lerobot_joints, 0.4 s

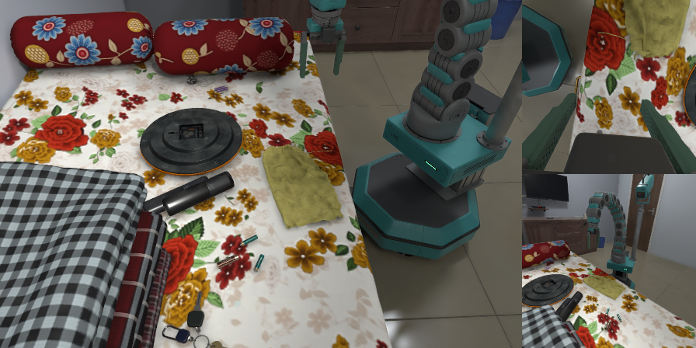R joints 6 1 8 22 -17 30 -77, 437 -115 210, 1 0 -100, 94 -34 1, 80. Torso joints 210. Camera 1035 641 771, -34 -62 -70, -87 49 -1
{"j1.pos": 5.8, "j2.pos": 0.7, "j3.pos": 8.5, "j4.pos": 22.0, "j5.pos": -16.6, "j6.pos": 29.7, "j7.pos": -76.6, "grip.pos": 100, "t1.pos": 209.7}

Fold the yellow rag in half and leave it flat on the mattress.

{"j1.pos": 6.9, "j2.pos": -0.2, "j3.pos": 9.0, "j4.pos": 21.7, "j5.pos": -17.9, "j6.pos": 31.1, "j7.pos": -78.0, "grip.pos": 100, "t1.pos": 209.7}
